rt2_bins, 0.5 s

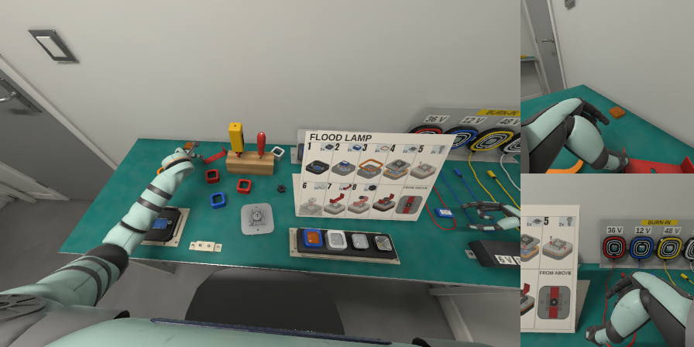R 359 -588 110, 22 66 -72, 95 -31 0, 34, tips 13 7 104, 12 70 105, 5 37 62. L 584 312 74, 65 -28 -70, -39 -92 1, 33, tips 13 -8 104, 13 -71 105, 5 -37 63. Base. Camera 115 4 597, 59 5 -80, 7 -100 -1

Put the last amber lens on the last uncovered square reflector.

0 128 128 128 128 128 128 148 128 128 128 128 128 128 128 128 128 171 188 124 128 126 170 150 128 128 128 128 128 128 128 128 128 128 128 128
